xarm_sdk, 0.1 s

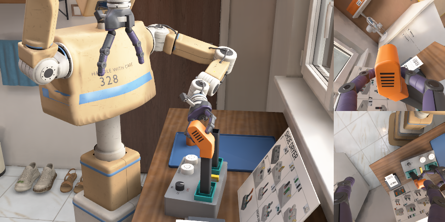R 342 -225 1364, 0 0 -100, 0 100 0, 126, tips 0 -74 146, 0 74 147. L 470 -34 1122, 58 -77 -27, -70 -31 -64, 34, tips 0 25 145, 0 -26 146. Base. Camera 1060 -907 1626, -59 71 -38, 77 64 -1
right.set_servo_cartesian([341.8, -225.2, 1363.6, 179.9, 0.0, 180.0])
right.set_gripper_position(850)
right.move_thumb(0.0, -74.4, 146.1)
right.move_index(0.0, 73.6, 146.7)
left.set_servo_cartesian([470.1, -33.5, 1121.8, -112.6, -45.7, -126.2])
left.set_gripper_position(229)
left.move_thumb(0.0, 24.8, 145.3)
left.move_index(0.0, -25.8, 146.1)
base.move(0.0, 0.0, 0.0)

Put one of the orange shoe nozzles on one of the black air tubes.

right.set_servo_cartesian([341.7, -225.0, 1363.7, 180.0, -0.1, 180.0])
left.set_servo_cartesian([470.4, -33.5, 1116.4, -112.5, -45.7, -126.2])
left.set_gripper_position(129)
left.move_thumb(0.0, -3.5, 132.7)
left.move_index(0.0, 15.1, 125.3)
base.move(0.0, 0.2, 0.0)
